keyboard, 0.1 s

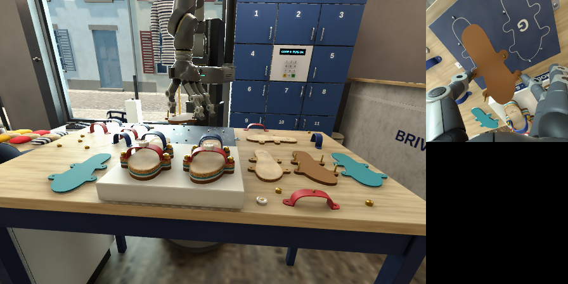R -104 156 733, -1 100 0, 80 1 -59, 103, tips 0 -64 176, 30 111 168, 0 62 178, -30 111 168. Base. Camera 284, 1 36 93, 100 -3 0

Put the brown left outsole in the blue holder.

> d22 w6 x15 middle 0 -1 0
